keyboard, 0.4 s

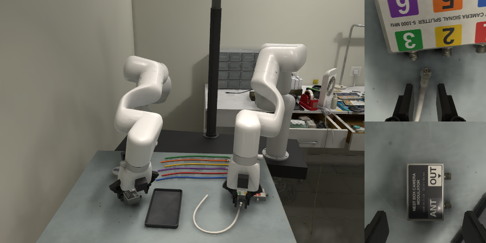R -165 613 860, -18 93 33, 87 0 49, 80. L 196 625 834, 0 100 0, 98 0 -22, 26. Camera 665, 0 38 92, 100 0 0

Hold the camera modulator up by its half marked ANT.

R> a3 f10 w4 L> a1 f12
